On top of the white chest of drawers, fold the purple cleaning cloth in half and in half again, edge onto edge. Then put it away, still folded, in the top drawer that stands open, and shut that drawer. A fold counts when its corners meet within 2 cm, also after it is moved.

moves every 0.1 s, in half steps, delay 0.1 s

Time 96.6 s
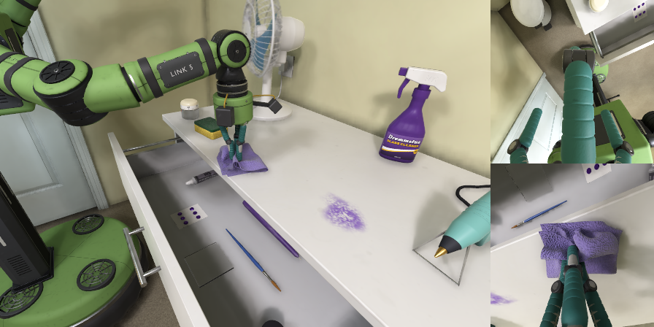C531 R493570373506600502432503573006e424531353 L411490474500600500554500416102e351468484

R521444512506490479500
R520452514506490479500
R514468507504492484500
hold
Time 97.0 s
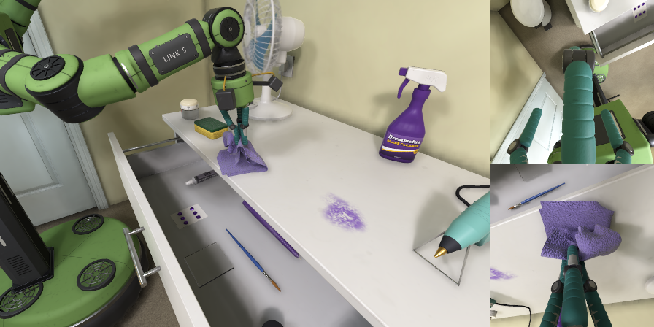C531 R496561376518598505429509570006e424529351 L411490474500600500554500416102e351468484

R502498501
hold
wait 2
R516484508501496498500
R529466513502494494500
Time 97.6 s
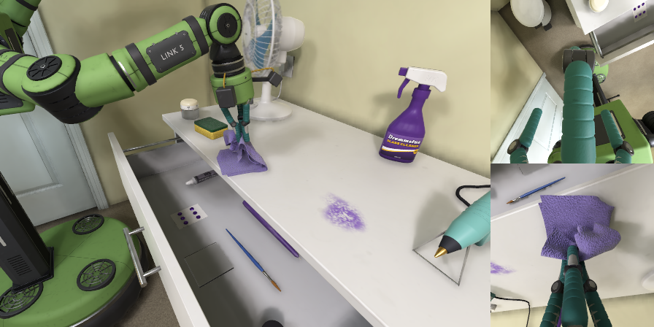C531 R496561376520598506428511569006e423529350 L411490474500600500554500416102e351468484

R532444516502494494500
R522438510
R509452505
hold
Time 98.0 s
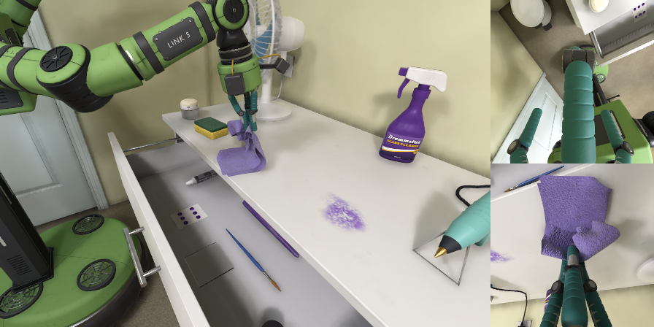C531 R501553378522597508426512567006e426525356 L412490474500600500554500416102e351468484

hold
hold
hold
hold
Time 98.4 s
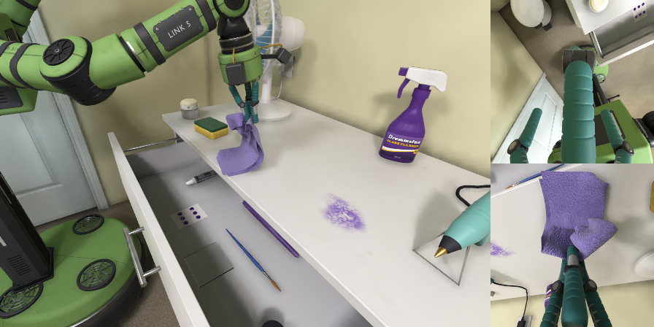C531 R501550378522597508426512567006e427523357 L411490474500600500554500416102e351468484

hold
R477514493499496504500
R450530486497492509500
R424552476494488515500e465530429
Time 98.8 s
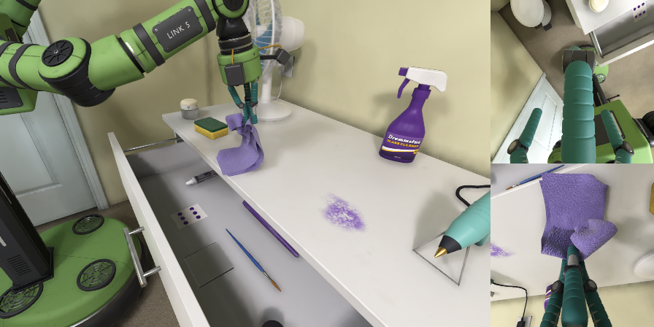C531 R499551378522597507426512566006e426524357 L411490474500600500554500416102e351468484

R412566472494488517500e455526419
R414576474494488515500
R423574478497490514500
R449552487498492510500
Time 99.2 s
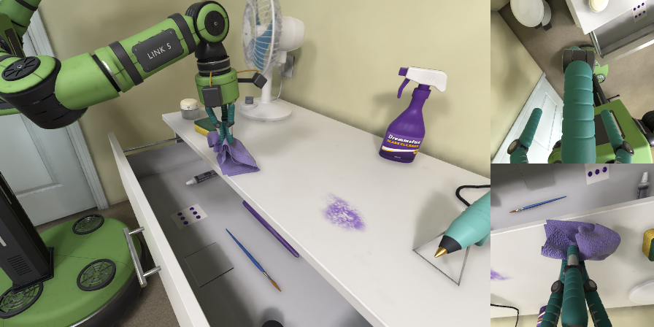C531 R485562373513599505420508560006e420528344 L411490474500600500554500416102e352468484

hold
R494506500
hold
hold
hold
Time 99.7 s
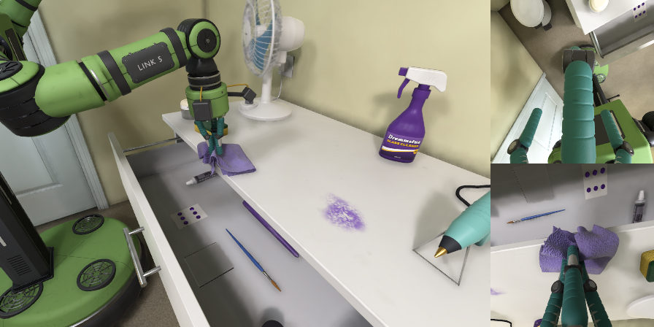C531 R481567372509599504419505558006e416529338 L411490474500600500554500416102e352468484

hold
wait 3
R504518501499500504500
R506534502495500507500
R509544503494500511500
